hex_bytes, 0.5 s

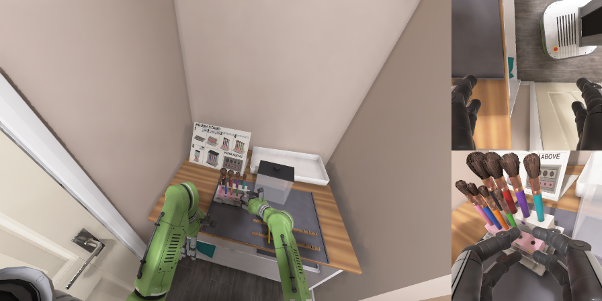R 104 676 461, -39 49 78, 92 21 33, 14, tips 19 -15 146, 18 15 147, -18 15 146, -18 -15 146. L -110 619 255, 5 100 3, -26 4 -96, 126, tips 18 74 147, 18 -74 147, -18 -74 147, -18 74 147. Base. Camera 1606, 0 62 78, 100 0 0

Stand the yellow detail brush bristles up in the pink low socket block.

70791070F6C93EFA33E3F800800800800800800800800800800800800800800800800800800000800800800800800800800800800800800800800800800
